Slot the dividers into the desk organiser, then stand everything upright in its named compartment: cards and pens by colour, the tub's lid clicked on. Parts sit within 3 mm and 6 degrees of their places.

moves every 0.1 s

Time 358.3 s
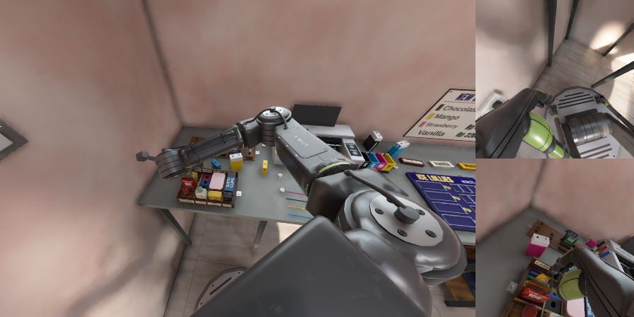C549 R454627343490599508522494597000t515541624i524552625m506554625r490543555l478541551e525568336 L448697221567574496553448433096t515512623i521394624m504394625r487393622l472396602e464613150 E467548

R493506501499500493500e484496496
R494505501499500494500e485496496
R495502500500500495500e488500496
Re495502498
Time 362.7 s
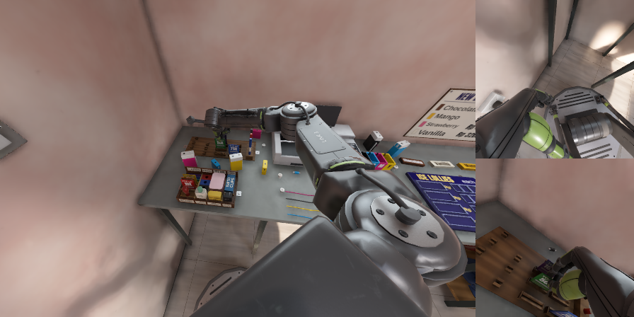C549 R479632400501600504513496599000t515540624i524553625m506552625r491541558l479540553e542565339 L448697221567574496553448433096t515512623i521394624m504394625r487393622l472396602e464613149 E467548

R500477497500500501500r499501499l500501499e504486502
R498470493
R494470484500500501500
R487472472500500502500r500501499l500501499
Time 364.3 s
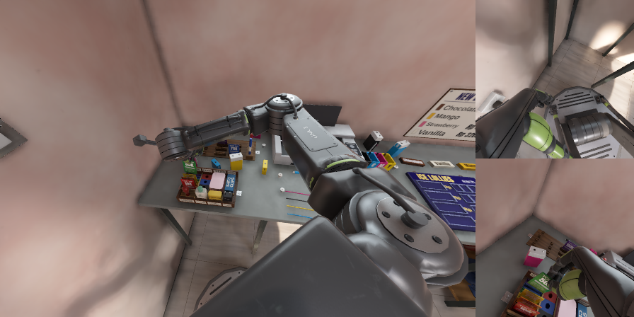C549 R454617348488599507514495599000t515540624i524553625m506552625r490542556l478542551e530560338 L448697221567574496553448433096t515512623i521394624m504394625r487393622l472396602e465613150 E467548

R500514498e499505499
R501506499
hold
hold
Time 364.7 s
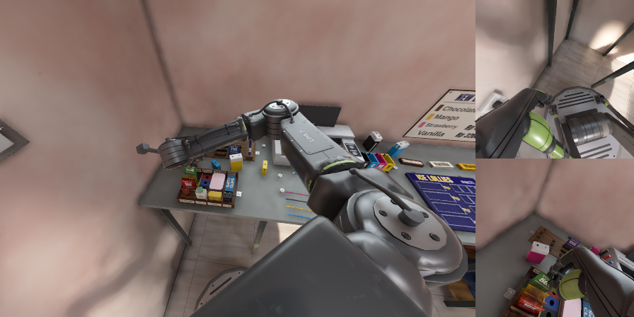C549 R454622347488599507514495599000t515540624i524553625m506552625r490542556l478542551e529563338 L448698221567574496553448433096t515512623i521394624m504394625r487393622l472396602e464613150 E467548

hold
R500502499500497501500
R501505498500495501500
R501506499
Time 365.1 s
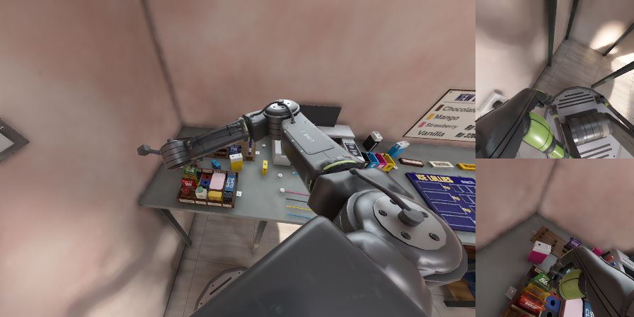C549 R454623347487599507510495599000t515540624i524553625m506552625r490542556l478542551e530564338 L448698221567574496553448433096t515512623i521394624m504394625r487393622l472396602e464613150 E467548

R501505500
R501505500500499500500
R501505500
R503503499
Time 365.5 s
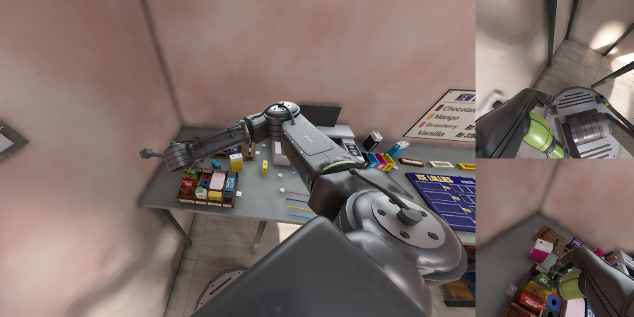C549 R454626347487599506509495599000t515540624i524553625m506552625r490542556l478542551e531565338 L448698221567574496553448433096t515512623i521394624m504394625r487393622l472396602e464613150 E467548

R504502499
R502503499499500498500
R498504500499500496500t500510497m500494497r500501500
R494504500499500494500
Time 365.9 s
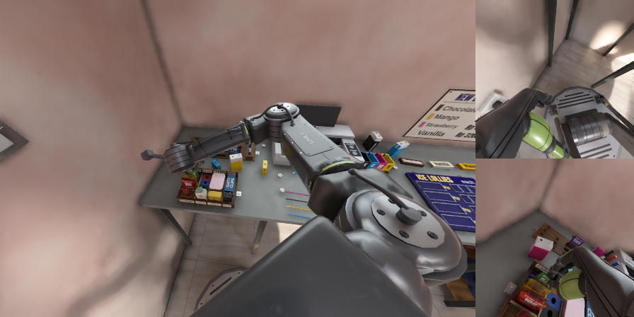C549 R455627347490599505508496600000t515540624i524553625m506552625r490542556l478542551e530565338 L448698221567574496553448433096t515512623i521394624m504394625r487393622l472396602e464613150 E467548

R492505501499500493500
R493505501500500494500
R496504500500500495500
hold
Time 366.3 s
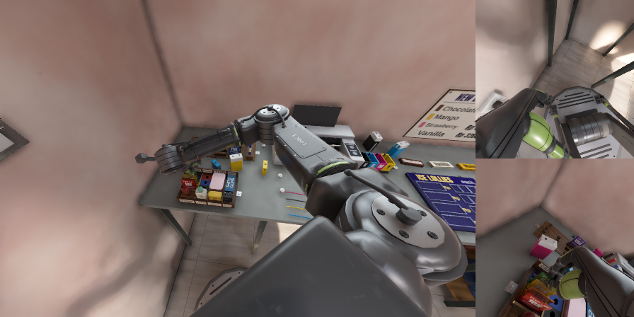C549 R452630347499600504508496600000t515540624i524553625m507552625r490543556l478542551e524566336 L448698221567574496553448433096t515512623i521394624m504394625r487393622l472396602e465613150 E467548

R500499499
hold
R500499500
hold
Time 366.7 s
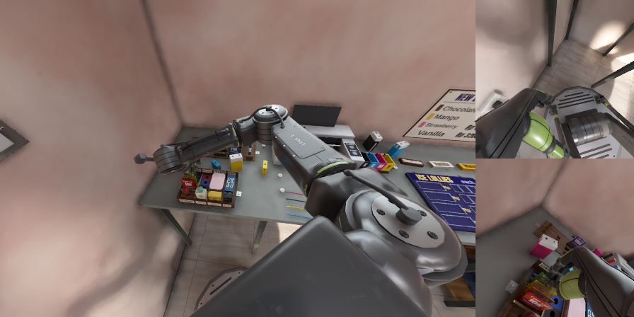C549 R452630347499600504508496600000t515540624i524553625m507552625r490543556l478542551e523566336 L448698221567574496553448433096t515512623i521394624m504394625r487393622l472396602e464613150 E467548

hold
R501500500t500508497i499498499m499495498
Rt500503499i500499499m500498499
R501500500t500499500i500501500m500501500
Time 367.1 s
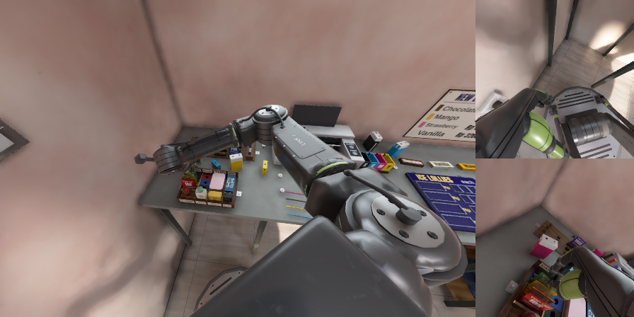C549 R452630347499600504508496600000t515540624i524554625m506552625r490543556l478542551e523566336 L448698221567574496553448433096t515512623i521394624m504394625r487393622l472396602e464613150 E467548

R501499500t500497500i500503500m500503500
R503492502t500495500i500505500m500505500
R507486505t500493500i500506500m500508500r500499502l501498502
R517487515500501500500t500495500m500506500r500498506l500499503e518487506
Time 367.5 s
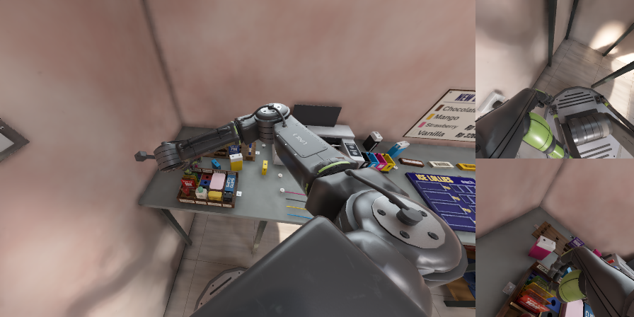C549 R453627348499600504508496600008t515535624i524559625m507558625r490543557l478542551e525565337 L448698221567574496553448433096t515512623i521394624m504394625r487393622l472396602e465613150 E467548

R528491526t500498500r500499504l501498506
R536495534500501500500l500499503
R539498536500501500500r500500502l501498503
R540500537500501500500l500499503e540496502
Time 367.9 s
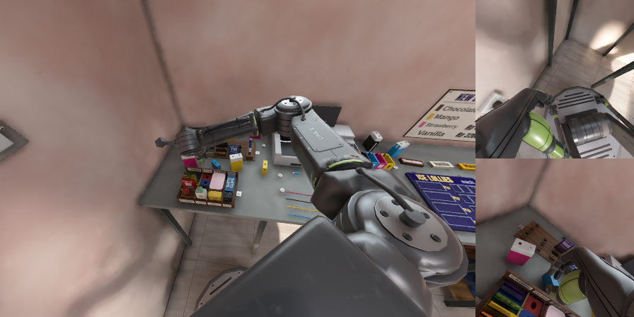C549 R467625361500600504510496599013t515533624i524561625m507561625r490541561l479539556e540561339 L448698221567574496553448433096t515512623i521394624m504394625r487393622l472396602e464613150 E467548

R540500537500501500500r500500502e539495500
R540500537500502500500r500500502e535494499
R539500536r500500502l500500501
R538499535500501500500
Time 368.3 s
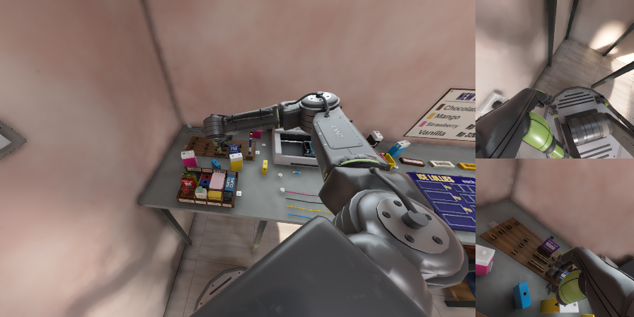C549 R482625375500600504512496599013t515533624i524561625m507561625r490541564l478539559e555559339 L448697221567574496553448433096t515512623i521394624m504394625r487393622l472396602e464613149 E467548

R535497532501501500500r500499502
R527500525
R518500517
R508499508
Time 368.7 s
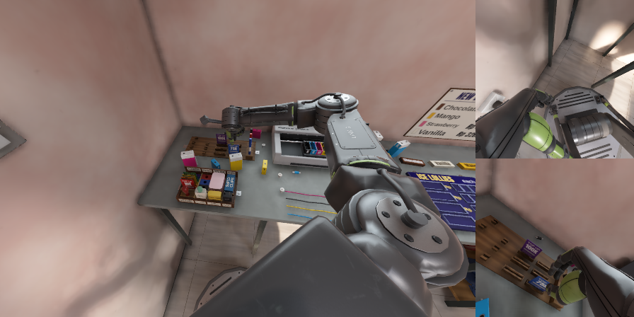C549 R495625388500600504513496599013t515533624i524561625m507561625r490540566l478539559e564559337 L448697221567574496553448433096t515512623i521394624m504394625r487393622l472396602e464613149 E467548

Re500496500
R499499499500501500500
hold
R500502499
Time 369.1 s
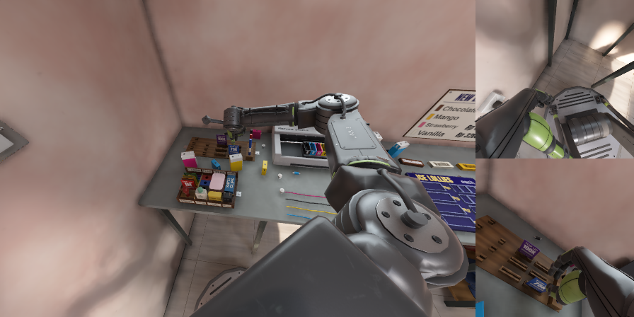C549 R497626389500600504513496599013t515533624i524561625m507561625r490540566l478539559e564559337 L448698221567574496553448433096t515512623i521394624m504394625r487393622l472396602e464613150 E467548

R500505500499500500500
R500511500498500500500
R500514500
R500514499t500505500i500496500m500495500
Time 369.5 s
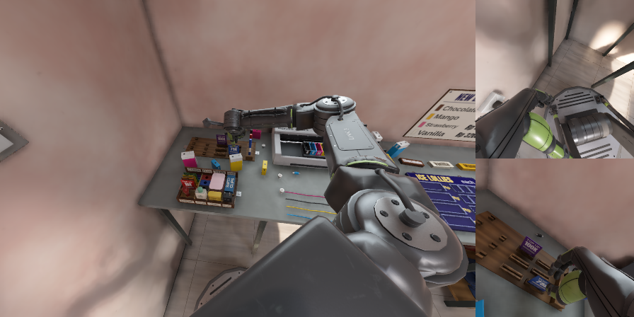C549 R497630389500600502513498599013t515533624i524561625m507561625r490540566l478539559e563561337 L448698221567574496553448433096t515512623i521394624m504394625r487393622l472396602e464613150 E467548

R499510499
R499508499t500505500i500496500m500495500
Rt500505500i500495500m500495500
Rt500505500m500495500
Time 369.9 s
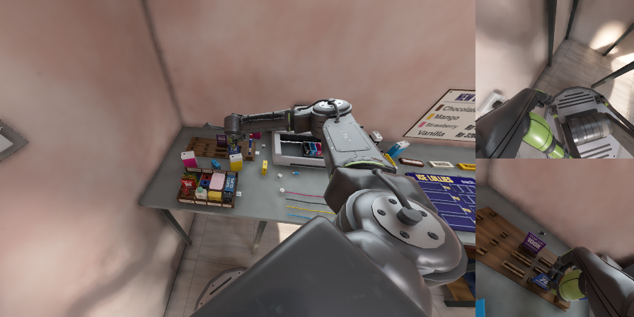C549 R497634389500600502513498599002t515539625i524556625m507555626r490540566l478539559e562563337 L448698221567574496553448433096t515512623i521394624m504394625r487393622l472396602e464613150 E467548

Rt500505500i500495500m500495500
Rt501504499i499499500m500498499
Rt501508497i499498499m499497498r500500498l501501499
Rt501512495i499496498m499495497r500500497l501501497
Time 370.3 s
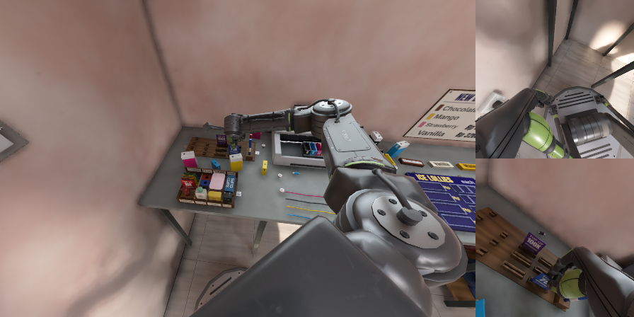C549 R497634389500600502513498599000t515540625i524554626m507554626r490540566l479539559e562563337 L448698221567574496553448433096t515512623i521394624m504394625r487393622l472396602e464613150 E467548

R500498500m499494496
R500491500t501512496i499494498m499493497r500500497l501500497
R500482499r500500497
R497473496r500500497l500500498
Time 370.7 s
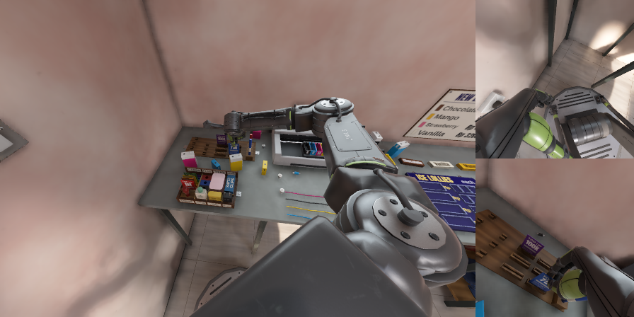C549 R497630389500600502513498599000t515541624i524553625m506553626r490540562l479539555e563561337 L448698221567574496553448433096t515512623i521394624m504394625r487393622l472396602e464613150 E467548

R492469491500500501500r500500497l500500498
R483470484e495488502
R475476476500500502500r500501497l500501498e489490503
R468481471501499502500e482492504 Le500499501
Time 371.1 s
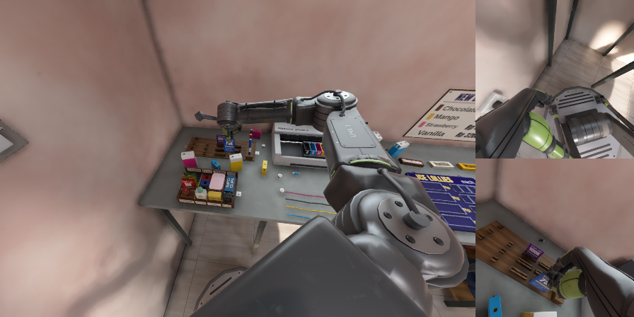C549 R490619383498600502514498599000t515541624i524553625m506553626r491540558l479540553e561557338 L448698221567574496553448433096t515512623i521394624m504394625r487393622l472396602e464613150 E467548

R465486468501500502500e476495505
R463488466501500503500r499501499l500501499e473497504
R463488464501500503500e471497504
R463487466501500503500
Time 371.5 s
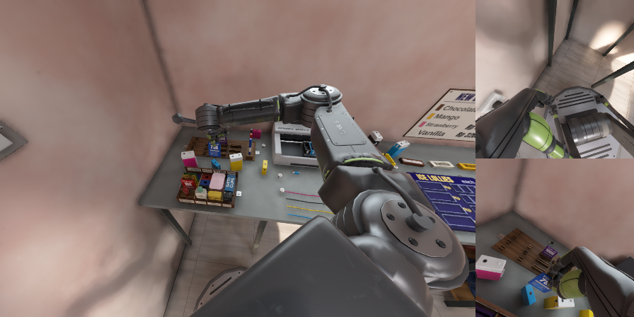C549 R475612369493600505513496599000t515541624i524553625m506553626r490541557l478541552e550554340 L448697221567574496553448433096t515512623i521394624m504394625r487393622l472396602e464613150 E467548

R464491466501500503500r500501499l500501499
R464495467501500503500
R467504469501500502500
R475515476500500502500
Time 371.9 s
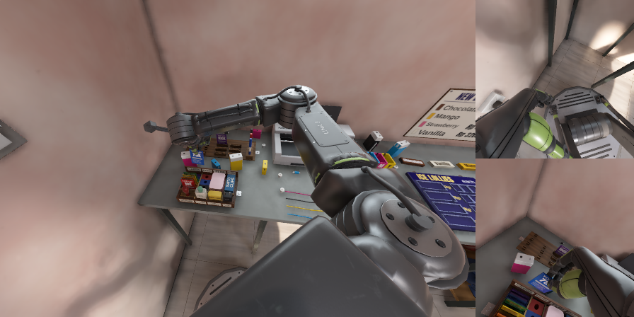C549 R459611355490599506514495599000t515541624i524553625m506553626r490542556l478542551e536556340 L448697221567574496553448433096t515512623i521394624m504394625r487393622l472396602e465613150 E467548

R483524483500500502500e481511497
R492525492
R497519497
R500510499
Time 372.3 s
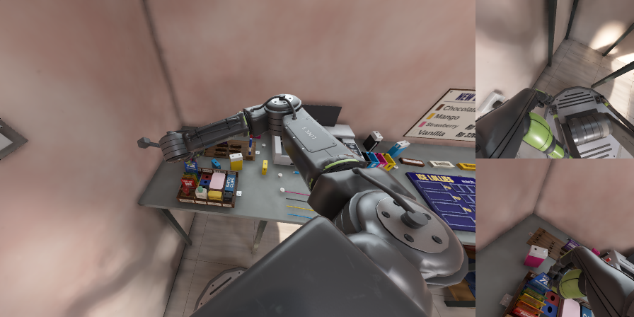C549 R454620351488599507514495599000t515541624i524553625m506553626r490542556l478542551e530560338 L448697221567574496553448433096t515512623i521394624m504394625r487393622l472396602e465613150 E467548

hold
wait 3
R501500500
hold
hold
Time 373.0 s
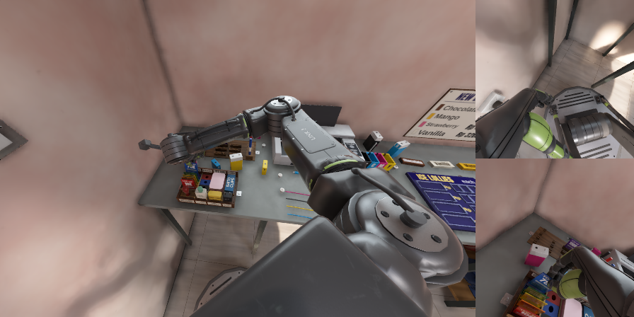C549 R454622351488599507514495599000t515541624i524553625m506553626r490542556l478542551e530561338 L448697221567574496553448433096t515512623i521394624m504394625r487393622l472396602e465613150 E467548

R501499500
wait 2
R501502498500499501500
R501504497500498501500
R501506498
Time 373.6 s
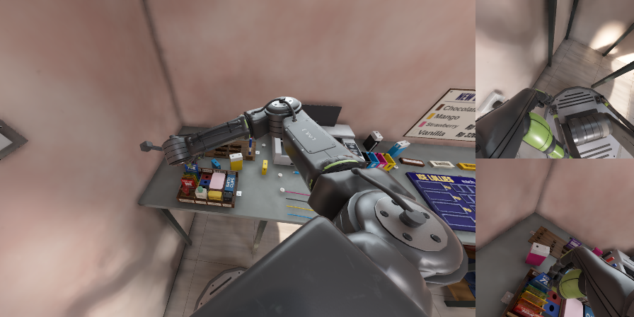C549 R454623350487599506512495599000t515541624i524553625m506553626r490542556l478542551e531562338 L448697221567574496553448433096t515512623i521394624m504394625r487393622l472396602e465613150 E467548

R500505499
R500505500
R501505500
R503504499
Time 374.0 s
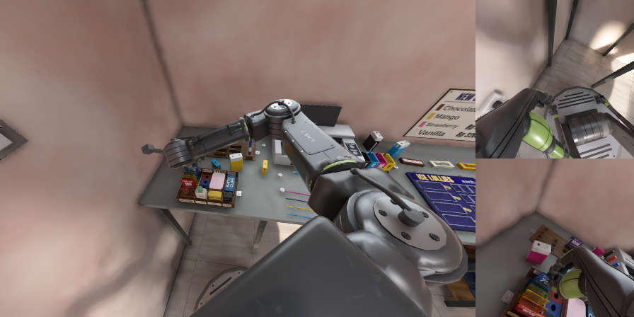C549 R455625350487599506512495599000t515541624i524553625m506553626r490542556l478542551e531563338 L448697221567574496553448433096t515512623i521394624m504394625r487393622l472396602e465613150 E467548

R504502499
R502502499499500499500
R498503500499500496500
R494504500499500494500
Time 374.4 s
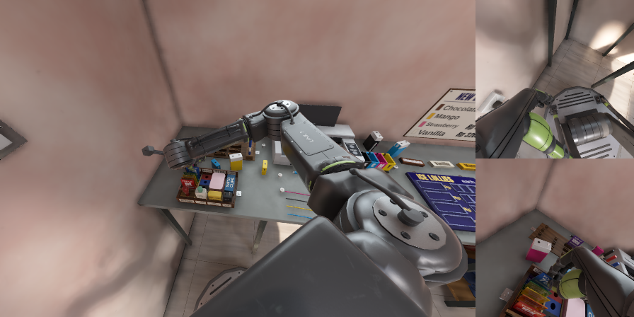C549 R455627350490599505512496599000t515541624i524553625m506553626r490542556l478542551e530564338 L448697221567574496553448433096t515512623i521394624m504394625r487393622l472396602e464613150 E467548

R493505501499500493500
R494504501500500494500t500512496r500501500
R495503500500500495500
hold
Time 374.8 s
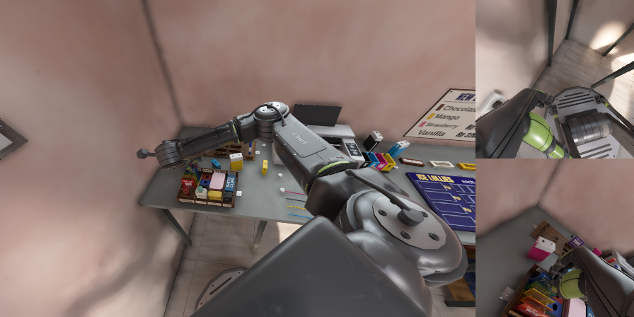C549 R453629350499600505512496599000t514541625i524553625m506553626r490543556l478542551e524564337 L448697221567574496553448433096t515512623i521394624m504394625r487393622l472396602e465613150 E467548

hold
R501499500500500500500
R501499500
Rt500509497i499495498m500495497
Rt500503499i499498499m500498499
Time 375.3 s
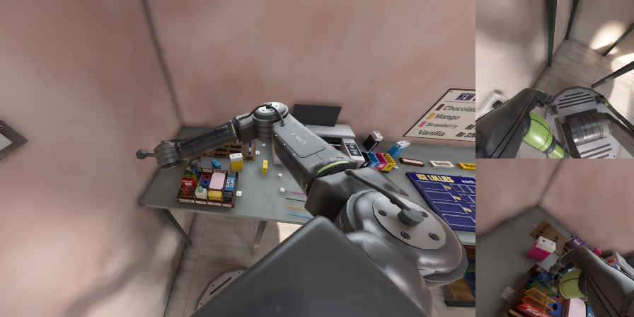C549 R452629350500600504511496599000t514541625i524553625m506553626r490543556l478542551e523564336 L448697221567574496553448433096t515512623i521394624m504394625r487393622l472396602e465613150 E467548

R501500500t500499500i500501500m500501500
Rt500497500i500504500m500503500
R501499500t500495500i500505500m500505500
R502492503t500493500i500507500m500507500r500498503l500498503
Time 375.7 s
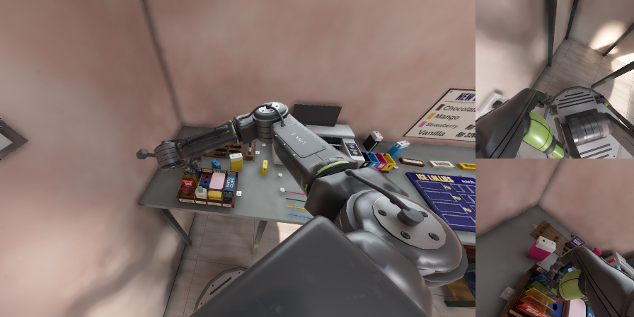C549 R453629350500600504511496599004t514537625i524556625m506556626r490543556l478542551e523564336 L448697221567574496553448433096t515512623i521394624m504394625r487393622l472396602e465613150 E467548

R504486508t501495500i500505500m500505500r500498506l500499503
R511486521r500499504l501498505e512489504
R517490535r500500502l500499502e519490505
R522494546r500500502l500500502e523493505
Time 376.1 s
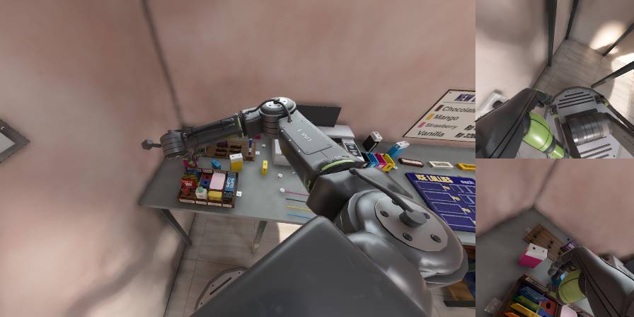C549 R457625359500600504512496599013t515533625i524561625m506561626r490541561l478540555e529562338 L448698221567574496553448433096t515512623i521394624m504394625r487393622l472396602e465613150 E467548

R524497549500500500500l500500502e525497504
R525497550r500500502e523497503
R525498549r500500502l500500502e517497503
R524498549501501500500r500500502e515498501
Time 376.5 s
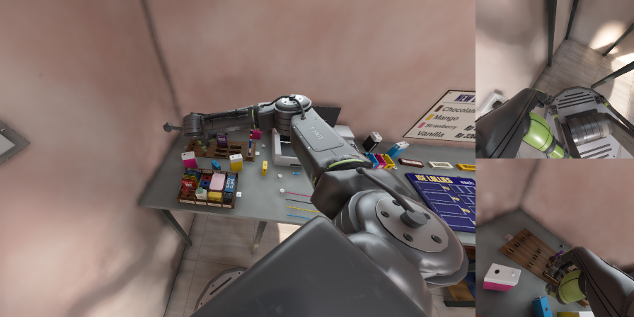C549 R466625378500600504512496599013t515533625i524561625m506561626r490541563l478540557e538560339 L448699221567574496553448433096t515512623i521394624m504394625r487393622l472396602e464614150 E467548

R524497548r500500502e510500501
R523496549l501500501e505499501
R523501546r500499501e503502500
R518503537r500499501l501499501
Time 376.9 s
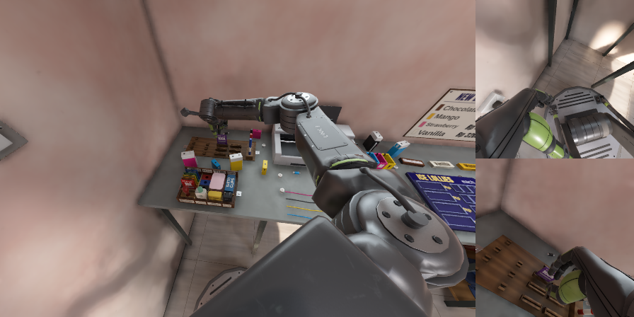C549 R477624401500600504512496599013t515533625i524561625m506561626r490541565l479540559e541560339 L448698221567574496553448433096t515512623i521394624m504394625r487393622l472396602e464613150 E467548

R513511526
R506517513
R502518503t500506499i500495500m501494499
R500515499
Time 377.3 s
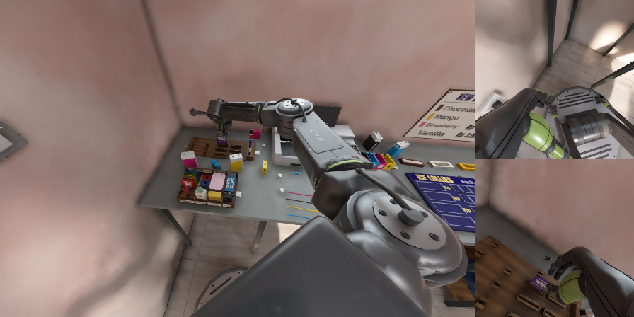C549 R481631409500600504512496599011t515534625i524560625m506560626r490540566l479539559e539564339 L448698220567574496553448433096t515512623i521394624m504394625r487393622l472396602e464613150 E467548

R500510498500501500500t500505500i500495500m500494500
R499504498t500503500i500495500m500495500
R500501499t500503500i500495500m500495500
Rt500504500i500495500m500499500
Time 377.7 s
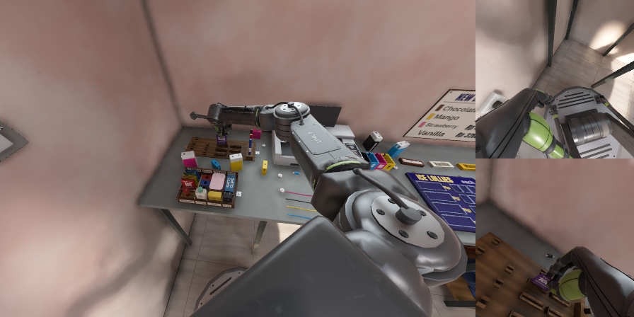C549 R481634409500600504513496599000t515538624i524554626m507553626r490540566l479539559e538565339 L448698221567574496553448433096t515512623i521394624m504394625r487393622l472396602e464613150 E467548

Rt500503499i499499499m500499499
Rt501508497i499498498m499497498r500501498l500500498
Rt501511496i498496498m499494497r500500497
R500498499i499496498l501500497
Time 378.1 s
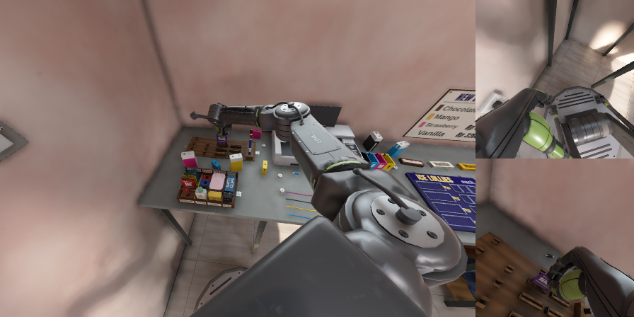C549 R481634409500600504513496599000t515540624i524553625m506553625r490540564l479539558e538566339 L448698221567574496553448433096t515512623i521394624m504394625r487393622l472396602e464613150 E467548

R500490499i499495498r500500497
R500481499r500500497l501501498
R499471497r500500497l500500498
R497466493
